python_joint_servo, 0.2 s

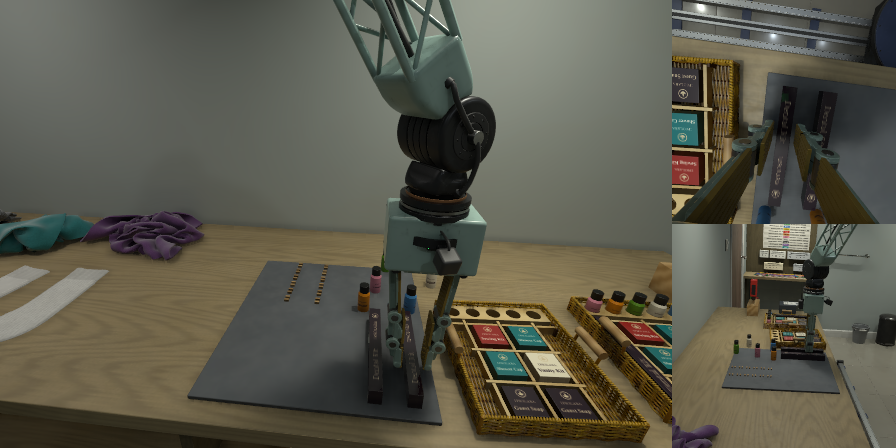R joints 59 41 103 0 36 122, 432 -659 53, 0 0 -100, 1 100 0, 33. Torso joints 59. Base. Camera 7 -571 442, 92 9 -39, 10 -99 2
arm.servo_j([1.023, 0.719, 1.799, 0.000, 0.627, 2.124])
arm.gripper.move(0.033)
torso.move(0.059)
base.move(0.000, 0.000, 0.000)

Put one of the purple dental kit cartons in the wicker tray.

arm.gripper.move(0.014)
